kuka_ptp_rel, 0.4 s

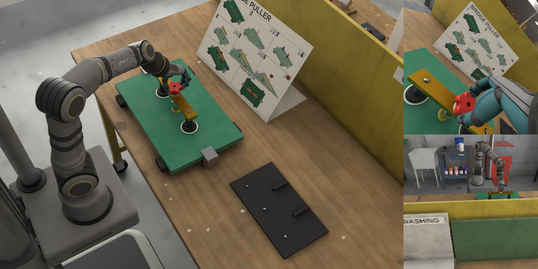R joints 7 1 37 114 -32 39 55, 454 171 151, -2 0 -100, 100 -8 -2, 38, tips 10 12 105, 19 62 106, 4 63 106. Torso joints 507. Base. Camera 30 -715 1176, 31 52 -79, 86 -51 0

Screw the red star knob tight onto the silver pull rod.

PTP_REL {A1 -11.05, A2 15.82, A3 -1.94, A4 -17.15, A5 -5.49, A6 32.55, A7 36.87}
GRIP(22.7)
SET_thumb({thumb_x 1.4, thumb_y 0.0, thumb_z -0.5})
SET_index({index_x -0.4, index_y -1.1, index_z -0.5})
